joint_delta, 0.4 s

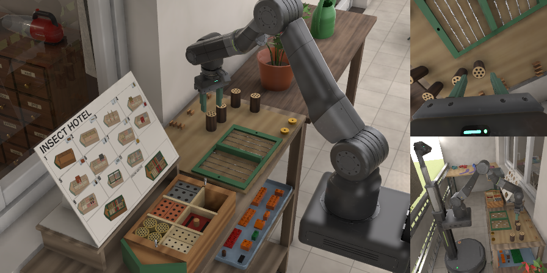R joints 17 49 70 0 61 12, 604 -230 948, 0 0 -100, 47 88 0, 54. Torso joints 492. Base. Camera -94 1282 1995, 35 -74 -58, -90 -43 0

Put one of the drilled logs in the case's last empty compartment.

R499511503500485501500 B500500500
